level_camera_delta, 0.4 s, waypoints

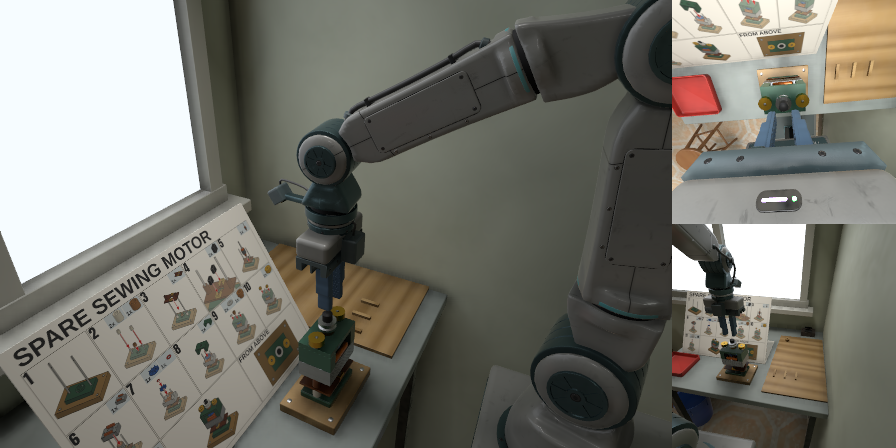R -3 419 537, 0 100 0, 46 0 89, 22. Base. Camera 626, 1 48 87, 100 -1 0

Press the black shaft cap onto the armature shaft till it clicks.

R536449482500500500500
